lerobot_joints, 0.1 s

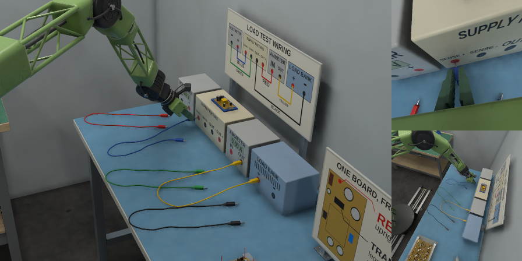R joints -3 77 70 83 -25 127, 1166 -47 42, 56 -39 -73, -58 -82 0, 10. Torso joints 883. Base. Camera -373 -924 1015, 75 42 -50, 50 -87 2
{"j1.pos": -2.8, "j2.pos": 76.6, "j3.pos": 70.2, "j4.pos": 82.9, "j5.pos": -25.1, "j6.pos": 127.4, "grip.pos": 9, "t1.pos": 883.4, "forward.pos": 0.0, "left.pos": 0.0, "turn_left.pos": 0.0}

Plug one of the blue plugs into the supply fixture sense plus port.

{"j1.pos": -2.4, "j2.pos": 77.3, "j3.pos": 68.4, "j4.pos": 83.5, "j5.pos": -25.2, "j6.pos": 126.1, "grip.pos": 0, "t1.pos": 883.3, "forward.pos": 0.0, "left.pos": 0.0, "turn_left.pos": 0.0}
